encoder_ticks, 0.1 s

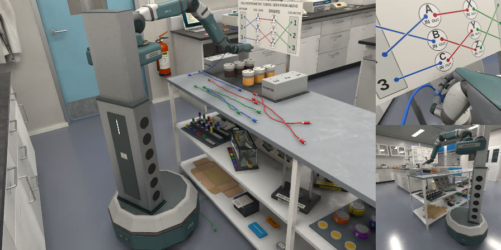R joints 21 75 72 -40 66, 808 -243 955, 84 27 -46, 37 -92 14, 1, tips 17 35 105, 20 57 108, 6 45 63. Torso joints 762. Base. Camera -1040 -1136 1437, 71 55 -44, 58 -81 -8
2284,2898,2869,1591,2799,1,17,35,105,20,57,108,6,45,63,762,0,0,2048

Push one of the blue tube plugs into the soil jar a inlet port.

2290,2925,2852,1564,2882,0,21,41,103,20,50,104,6,46,62,762,0,0,2048
